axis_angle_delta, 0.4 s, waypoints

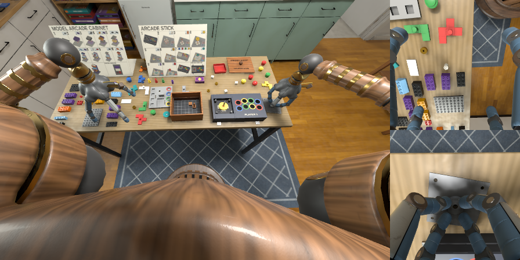R 633 -449 835, 0 0 -100, -79 61 0, 25, tips 0 -22 179, 23 0 179, 0 23 179, -22 0 179. L 416 454 969, 0 0 -100, -64 -77 0, 195, tips 0 110 179, 110 0 179, 0 -110 179, -110 0 179. Base. Camera 77 4 1522, 41 5 -91, 11 -99 0

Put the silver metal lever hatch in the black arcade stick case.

right position: 0.0 0.0 -0.9; rotation: -0.10 -0.99 0.04 0.1; gripper: 2.2; thumb: 0.0 0.3 0.0; index: -0.3 0.0 0.0; middle: 0.0 -0.2 0.0; ring: 0.2 0.0 0.0
left position: 0.0 0.0 0.0; rotation: -0.76 -0.65 -0.09 0.1
base: 0.0 0.0 0.0
